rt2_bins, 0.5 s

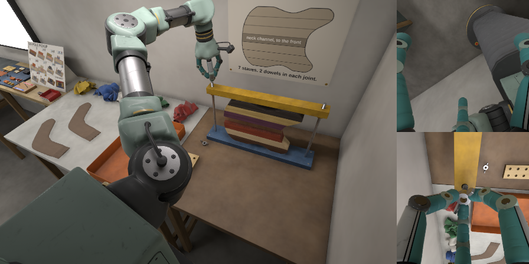R 294 -723 334, -4 -8 -100, 32 94 -9, 14, tips 0 -15 147, 15 9 146, -12 7 146. L 340 176 532, 0 0 -100, 0 -100 0, 142, tips 0 82 147, 71 -41 147, -71 -41 147. Base. Camera -165 -105 787, 49 -52 -70, -80 -59 -11

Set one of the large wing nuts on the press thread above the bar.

0 128 128 116 128 128 128 255 128 128 128 128 128 128 128 128 128 128 128 128 128 128 128 0 128 128 128 128 128 128 128 128 128 128 128 128
